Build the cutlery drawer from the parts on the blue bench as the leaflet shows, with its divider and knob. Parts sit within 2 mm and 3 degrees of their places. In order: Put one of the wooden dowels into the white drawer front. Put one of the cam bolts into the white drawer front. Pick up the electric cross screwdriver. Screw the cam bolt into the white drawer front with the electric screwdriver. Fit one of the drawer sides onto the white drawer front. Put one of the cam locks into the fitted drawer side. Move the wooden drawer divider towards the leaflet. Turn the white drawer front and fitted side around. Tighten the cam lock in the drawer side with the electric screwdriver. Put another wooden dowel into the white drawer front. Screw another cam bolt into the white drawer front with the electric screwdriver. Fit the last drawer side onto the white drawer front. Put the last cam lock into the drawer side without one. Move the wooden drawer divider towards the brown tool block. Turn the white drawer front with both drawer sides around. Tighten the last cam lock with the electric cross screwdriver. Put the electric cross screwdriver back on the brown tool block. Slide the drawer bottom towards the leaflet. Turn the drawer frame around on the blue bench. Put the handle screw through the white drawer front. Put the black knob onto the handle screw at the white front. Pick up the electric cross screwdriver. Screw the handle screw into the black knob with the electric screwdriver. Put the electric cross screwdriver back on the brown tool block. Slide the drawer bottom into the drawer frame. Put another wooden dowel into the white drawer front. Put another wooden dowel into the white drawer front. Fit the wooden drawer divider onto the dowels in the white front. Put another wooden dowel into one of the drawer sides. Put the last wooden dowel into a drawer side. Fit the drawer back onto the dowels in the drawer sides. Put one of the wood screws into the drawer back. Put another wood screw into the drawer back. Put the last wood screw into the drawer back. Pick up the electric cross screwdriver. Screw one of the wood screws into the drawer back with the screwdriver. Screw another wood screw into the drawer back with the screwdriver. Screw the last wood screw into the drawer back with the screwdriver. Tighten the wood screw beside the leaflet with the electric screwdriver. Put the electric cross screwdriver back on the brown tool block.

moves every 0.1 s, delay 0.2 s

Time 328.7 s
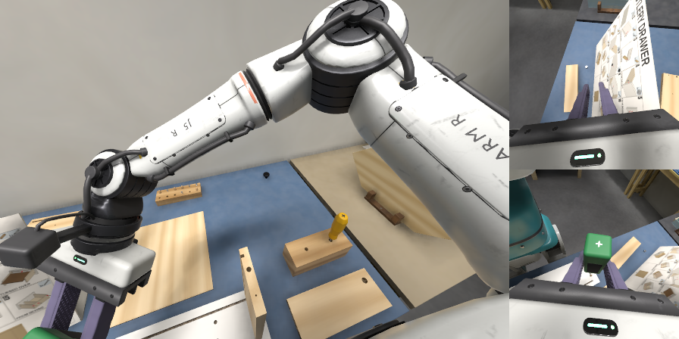C540 R433591247471571436406492533041e518512300 L364588266453581465440500580024e369520220

hold
hold
hold
R500499500500500500500
hold
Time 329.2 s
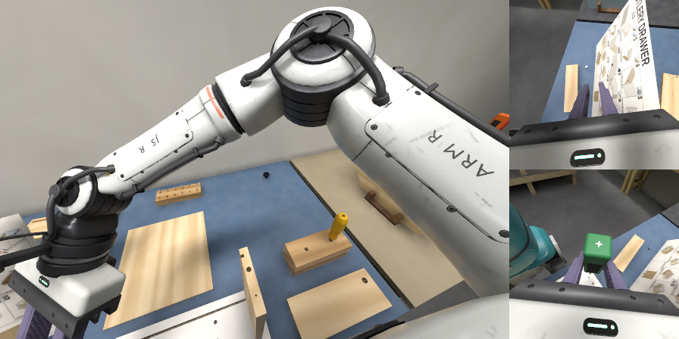C540 R429593244473570435408500538041e515513298 L364588266453581465440500580024e369520220

hold
hold
R501508501
R501515501
R501514500
R501508501
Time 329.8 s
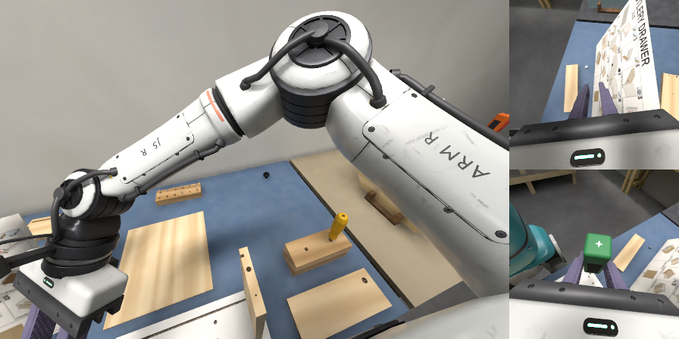C540 R429596244473570434408500538041e514515299 L364588266453581465440500580024e369520220

R501504500
R500503500
R500502500
R501503500 L500500500
hold
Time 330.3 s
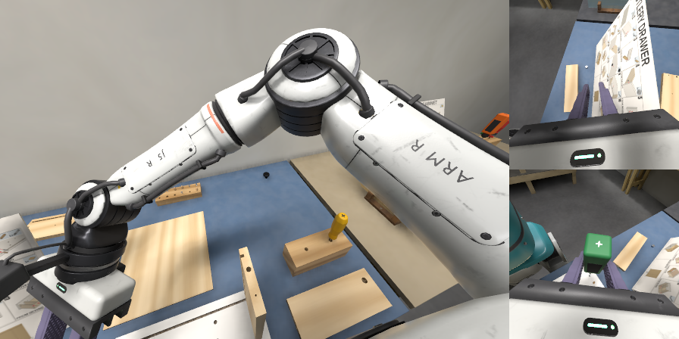C540 R429599244473570434408500538041e514517299 L364588266453581465440500580024e369520220

hold
hold
hold
hold
hold
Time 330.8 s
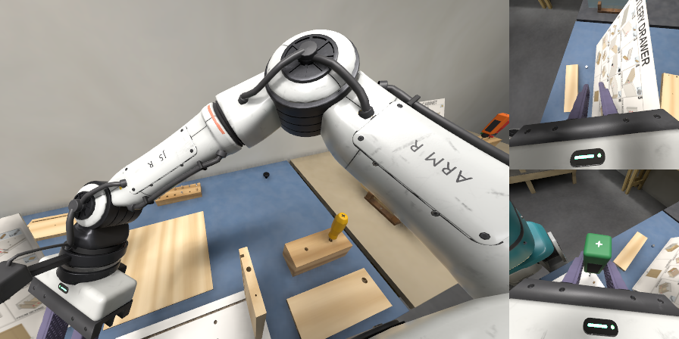C540 R430599244473570434408500538041e514517300 L364588266453581465440500580024e369520220

hold
R500503501
R500505500501500499500
hold
hold
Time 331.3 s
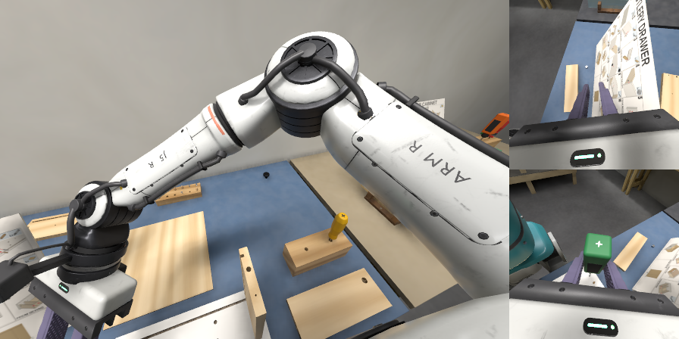C540 R429599244473570434408500538041e513517299 L364588266453581465440500580024e369520220

R501506501
hold
hold
hold
hold
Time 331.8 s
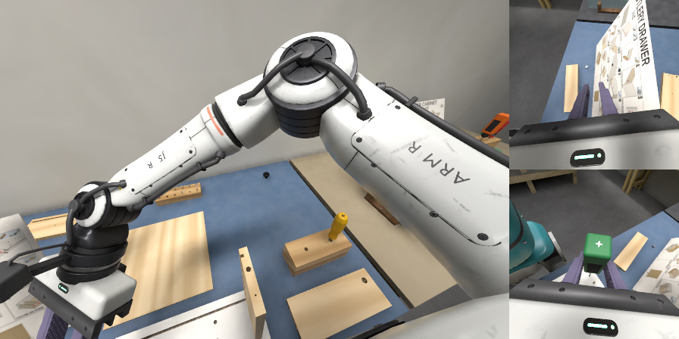C540 R430599244473570434407500538041e513518300 L364588266453581465440500580024e369520220

hold
hold
hold
hold
R500505501
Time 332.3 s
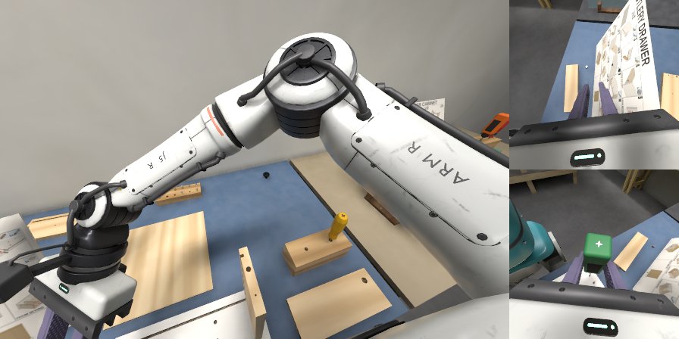C540 R430600244473570434407500538041e514518300 L364588266453581465440500580024e369520220

hold
R501506501
hold
hold
R500506500
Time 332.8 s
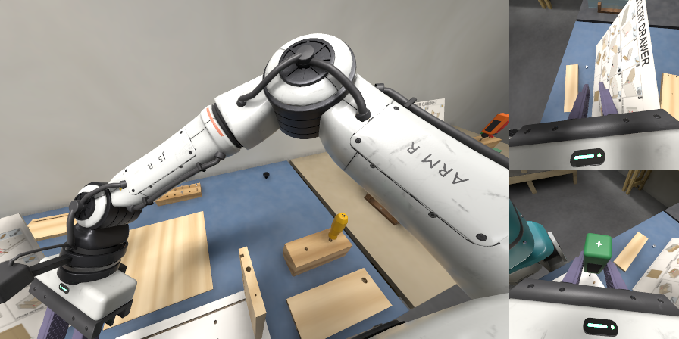C540 R430600244473570434407500538041e513518300 L364588266453581465440500580024e369520220

R500507500
hold
R501507501
hold
R501507501
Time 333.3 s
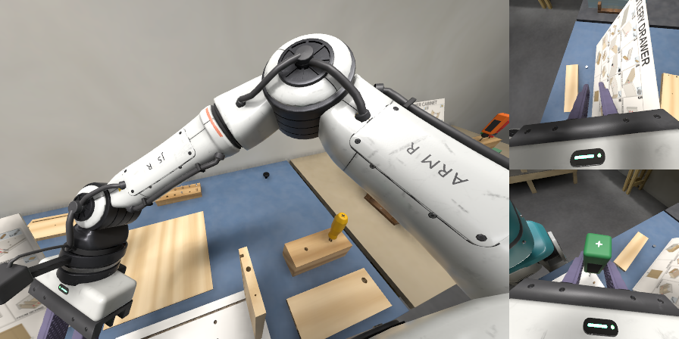C540 R429600244473570434407500538041e513518300 L364588266453581465440500580024e369520220

R501508500
hold
hold
hold
R501508500
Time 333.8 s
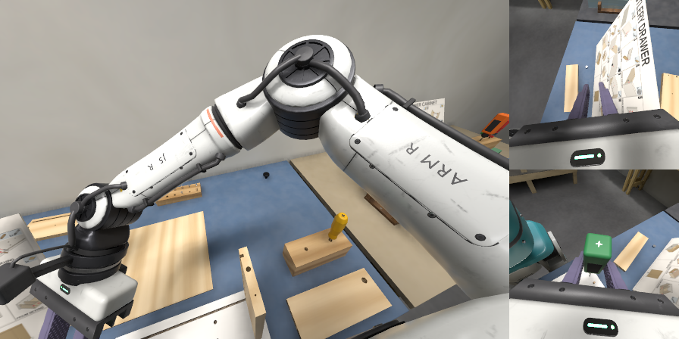C540 R429600244473570434407500538041e513518300 L364588266453581465440500580024e369520220

hold
R501508500
hold
R501509500
hold
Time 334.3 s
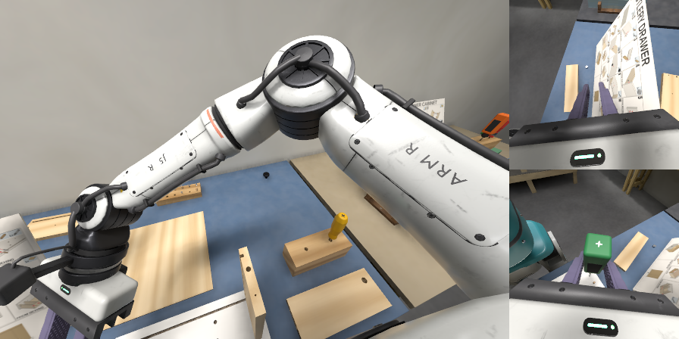C540 R429600244473570434407500538041e513518300 L364588266453581465440500580024e369520220

R501509500
hold
R501509500
R501509500
R501510500
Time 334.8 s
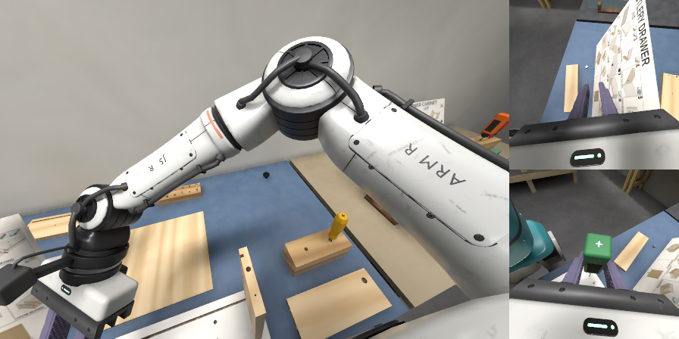C540 R429601244473570434407500537041e513518300 L364588266453581465440500580024e369520220

hold
hold
R501510500
hold
R501510500
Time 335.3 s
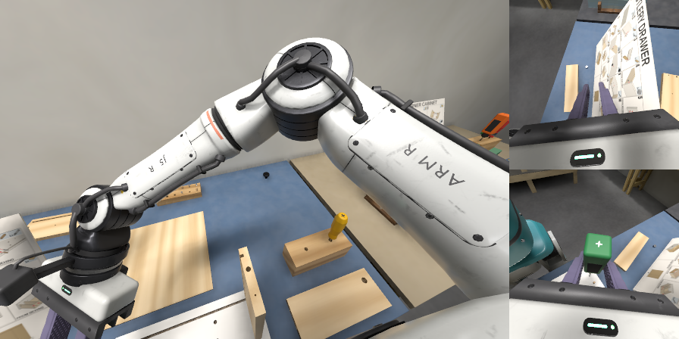C540 R429601244473570434407499537041e513519300 L364588266453581465440500580024e369520220

R501510500
R501510500
R501511500
hold
hold
R501511500501502498500
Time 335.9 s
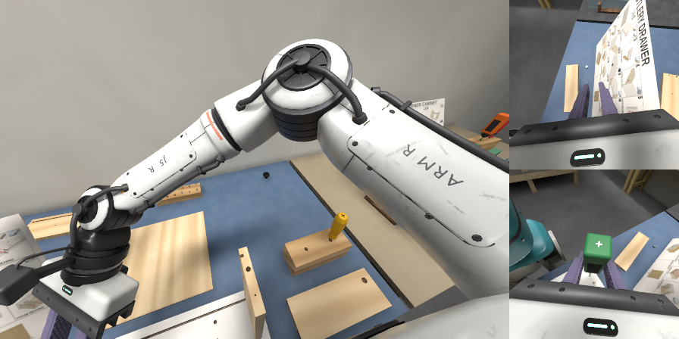C540 R430601244473570434407499537041e513519300 L364588266453581465440500580024e369520220

hold
hold
hold
hold
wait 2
R501512500
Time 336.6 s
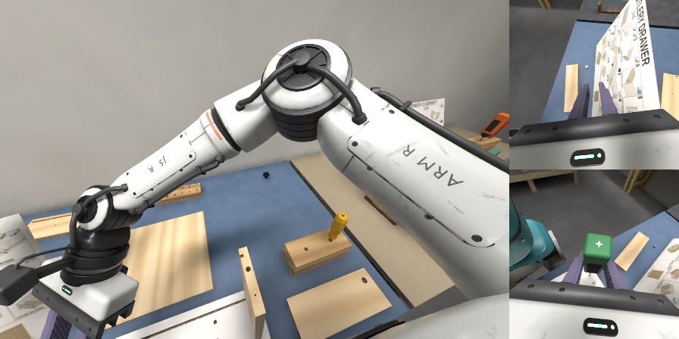C540 R429601244473570434407499537041e513519300 L364588266453581465440500580024e369520220

hold
hold
hold
hold
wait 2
R500507500501502499500
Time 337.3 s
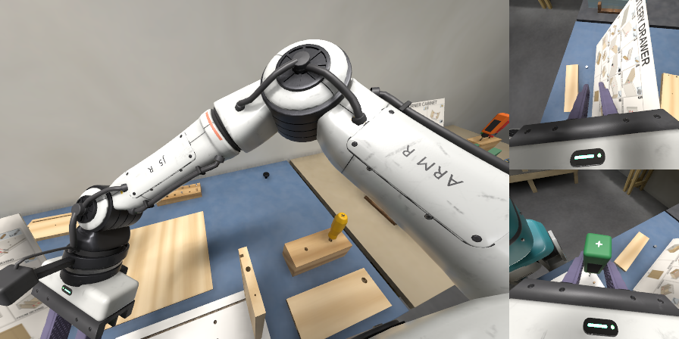C540 R429601244474570434407499537041e513519300 L364588266453581465440500580024e369520220

R499501501500502499500
R498495501
R499488500
R500484500
R500485500
R500491500
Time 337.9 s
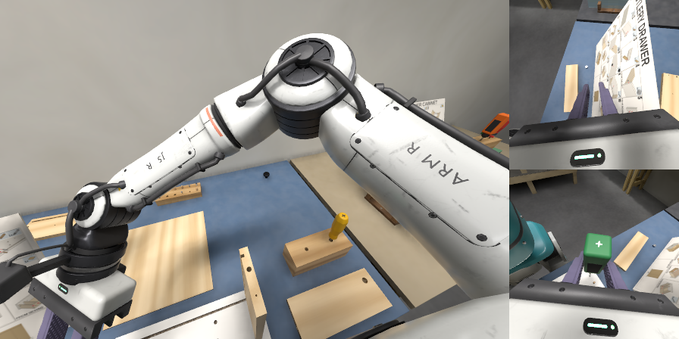C540 R430598244473571435408500538041e514516299 L364587266454581465440500580024e369520220

R500497500
hold
hold
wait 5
Re503508506
Re505514510
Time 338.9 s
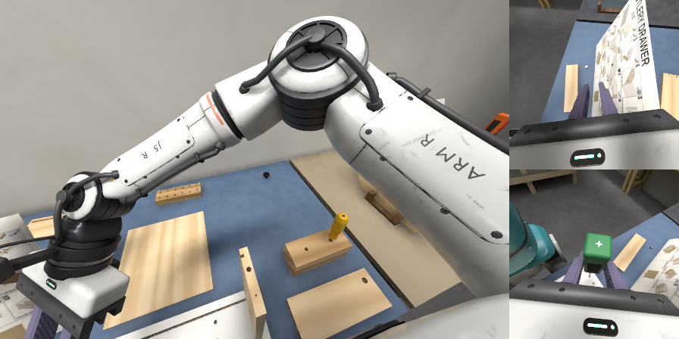C540 R429595244473571434408500538041e514515299 L364588266453581465440500580024e369520220

Re506515510
R500500500
hold
hold
hold
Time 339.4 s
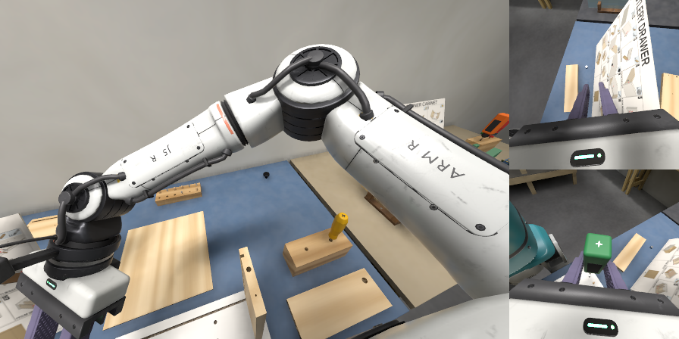C540 R429595244473571434408500538041e516520302 L364588266453581465440500580024e369520220

hold
B495500505
B487500515
B477499528
L500499497 B467499540
L500499497 B457498550
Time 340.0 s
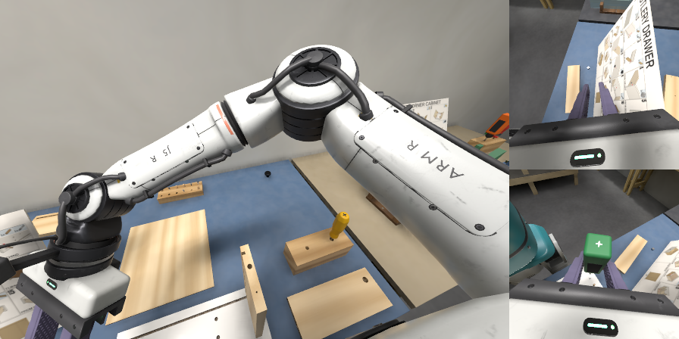C540 R429595243473570434408500538041e515520300 L364588265453581464440500580024e370520216

R500499498 B450498559
B445497566
L500500499 B441496571
L500500499 B438495574
B437495575
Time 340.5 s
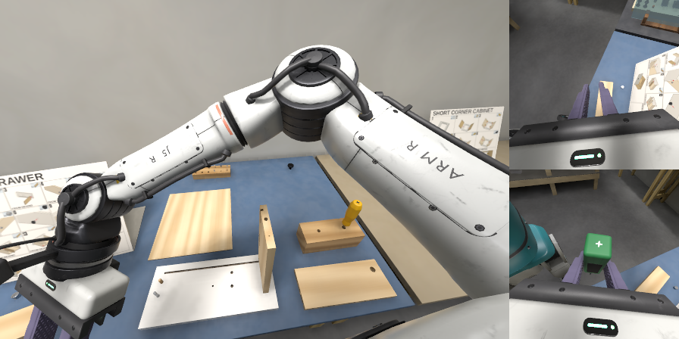C540 R429595243473571434408500538041e515520299 L364588265454581465440500580024e370521212

B439496574
B442496570
B447497564
B453497557
B461498548
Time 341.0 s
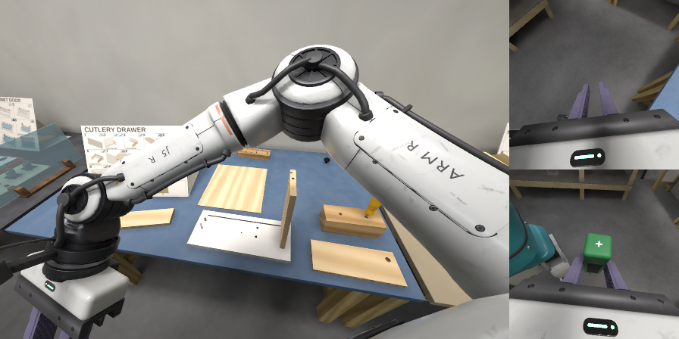C540 R429595243473571435408500538041e515520300 L364588265454581465440500580024e370521214

L501500502 B470499537
B479500525
B489500512
R501499502 L500500503 B498500499
B501500487
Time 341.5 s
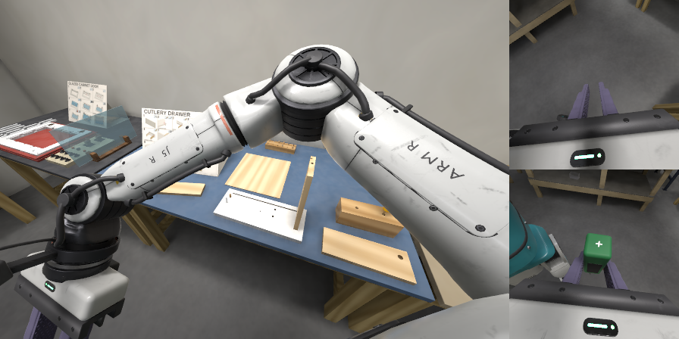C540 R429595243473571435408500538041e516520302 L364588265453581465440500580024e369521220

B501500474
R500499500 L501500500 B500500462
R501499500500501501500 B499500451
L501500501 B499500441
R501499501 B500500434
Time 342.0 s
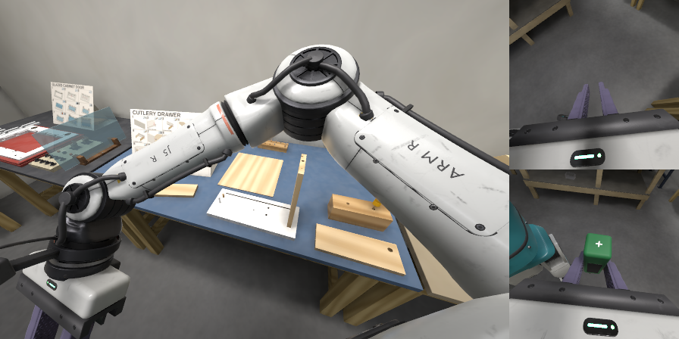C540 R429595244473571435408500538041e519520302 L364588266454581465440500580024e370520223

B500500429
R500499501 L500500501 B500500426
B499500426
B500500428
B500500432
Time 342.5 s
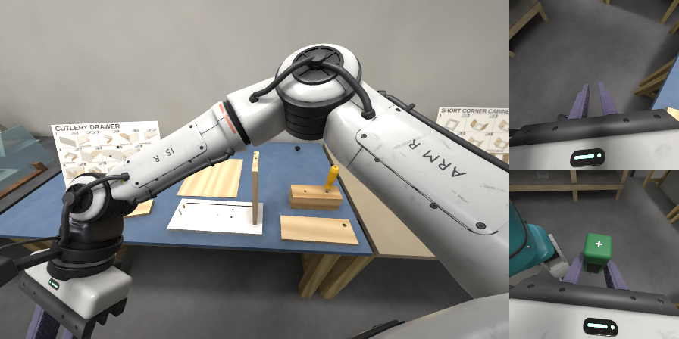C540 R430595244472570435408500539041e520520302 L364588266454581464440500580024e370520224

B500500438
L500500499 B500500446
B500500456
B500500468
B500500481
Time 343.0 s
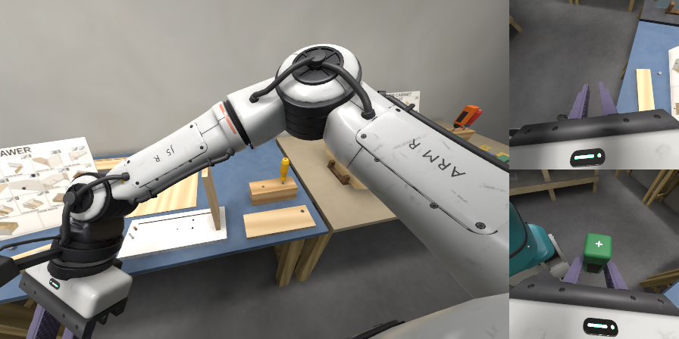C540 R430595244472570435408500539041e517520302 L364587266453581464440500580024e369520221

R499499499 L499500499 B502500493
L499500498 B510500499
B522500501
R500500502 B529500500
B525500500
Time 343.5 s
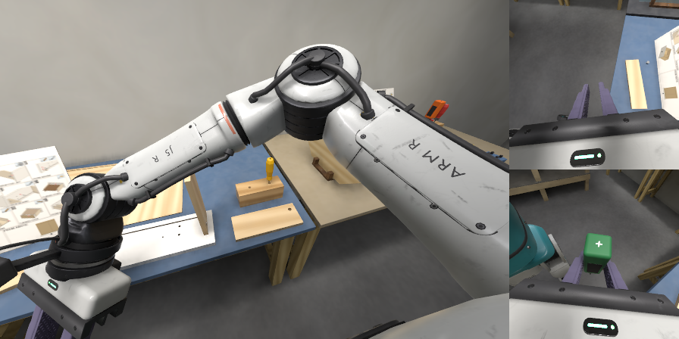C540 R429595244472571435408499539041e516520305 L364587266453581465440500580024e368521222

B512500500
hold
hold
hold
hold
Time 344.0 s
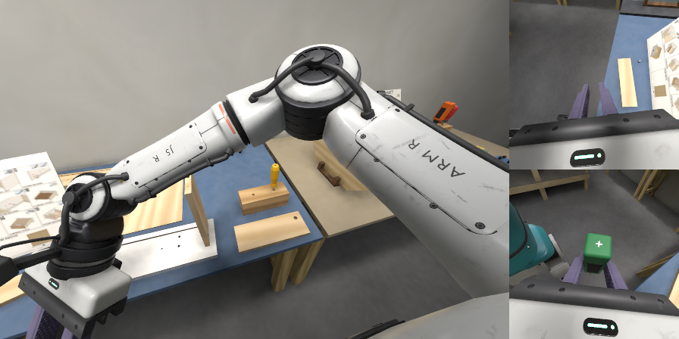C540 R430595244472570435408500539041e517520303 L364587266454581465440500580024e369521220

hold
hold
R513495505 L509490504500501499540
R527491511 L519479509501501497540
R539486517 L529469513502501496540
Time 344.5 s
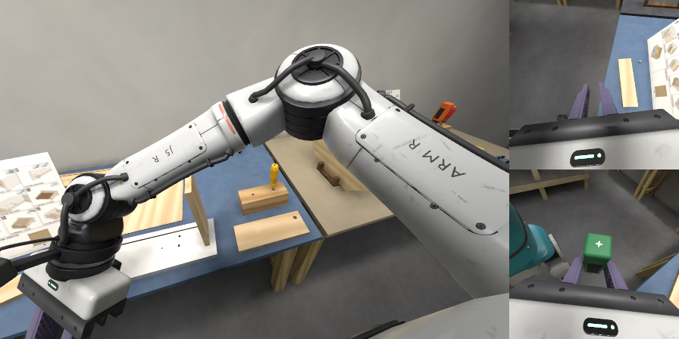C540 R430595244472570435408500539041e519519303 L364587266454581465440500580024e370520221

R546484519 L534464515502502495540e513476514
R549484520 L535463516501502495540e518469515
R550483520 L535462517501501495540e521466514
R550483519 L536462517502501495540e523468513
R550484519 L536462516502502495540e522474513
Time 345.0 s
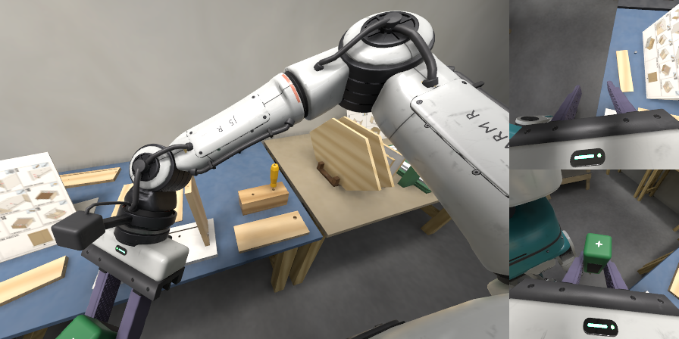C540 R453587253471570435408499540041e544511310 L381569273459586468443503582064e377506228

R550484520 L535462516502502494540e523476512
R549483521 L534462517502502494535e527473511
R550484520 L535462516502502495500e531472510
R550484520 L535462516502502495500e534472509
R550483520 L535462516502502495500e538472508
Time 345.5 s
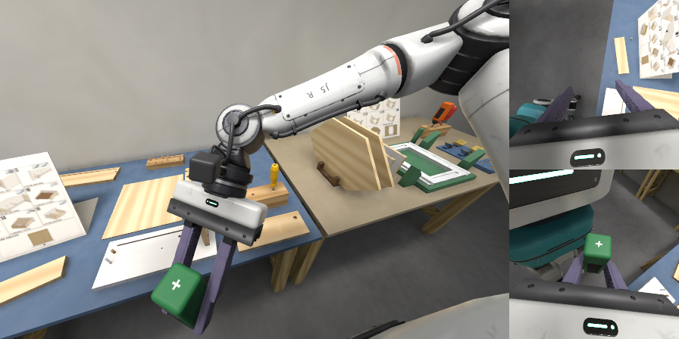C540 R480578264471570435408499540041e574508307 L401548282467591473446506584104e392491234

R549484520 L535463516502502495500e542473506
R549484520 L535463516502502495500e547475505
R548484519 L535463517502502495500e554477505
R540487516 L539468518503502495500e556482507
R529490512 L542478519503503494500e554489509
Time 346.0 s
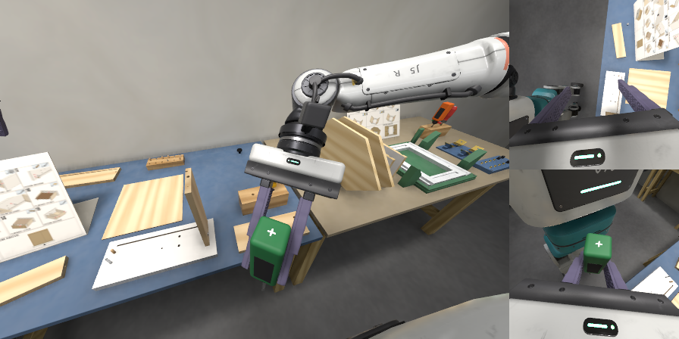C540 R507570274471570435408499540041e600512297 L420527291476594477450508586116e417477237

R516494507 L541500520504503494500e531499511
R505498503 L539522520504503494500e502507514
L533537517503503494500e484511515
L529544514503502494500e481512514
L528546512503502495500
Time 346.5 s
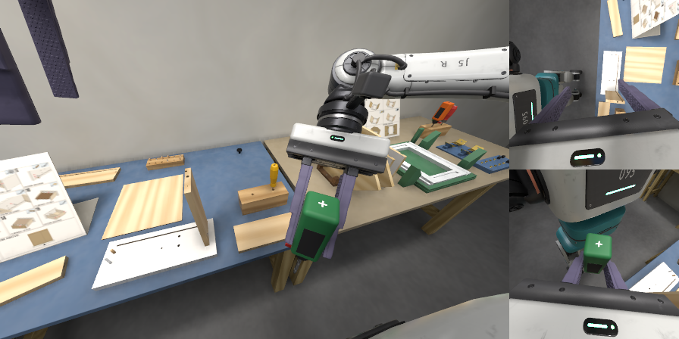C540 R518566278472570435408499539041e606514293 L443526302485597484456508589116e429477244

L528546512503502495500
L528546513503502495500
L527546513503502494500e492515518
L527546513503502494500
L526545513503502495500
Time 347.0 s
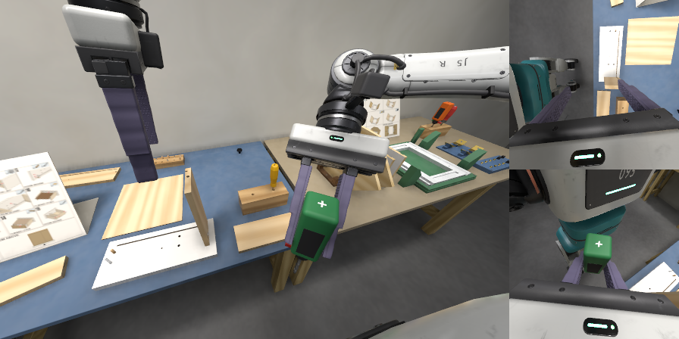C540 R518566278472570435408500539041e606514293 L458551308493599489460507591116e425483252

L527545513503503495500
L528546512503503495500
L527546513504502495500e509516517
L527545513504502495500e511517517
L527545513504502495500e511520518
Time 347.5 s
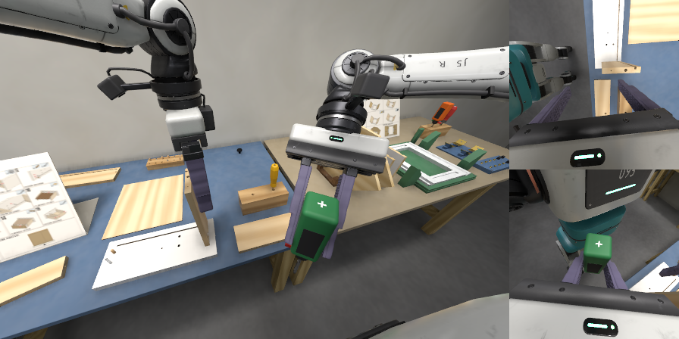C540 R518567278472570435408500539041e606514293 L473576315502600493465507593116e428493263

L527545513504502495500e512522519
L527545513503502495500e513525519
L527545513504502496500e510531520
L527545513504502496500e507536519
L527545513504502495500e506540518
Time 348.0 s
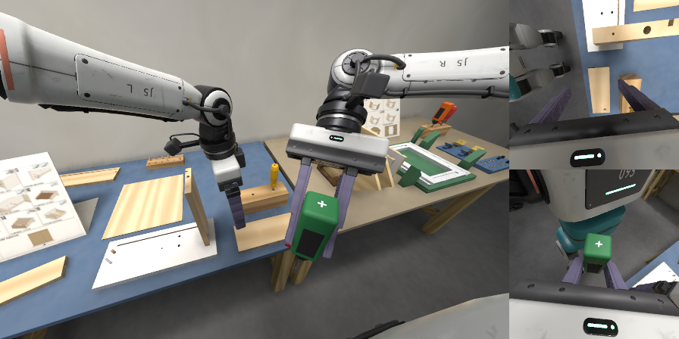C540 R518566278472570435408500539041e606514293 L487599321509600498468505595116e434503271

L526545514504502495500e506545517
L526543513504502495500e508545514
L521536511503502496500e507539509
L515526508503502497500e506529506
L507513505e502514502
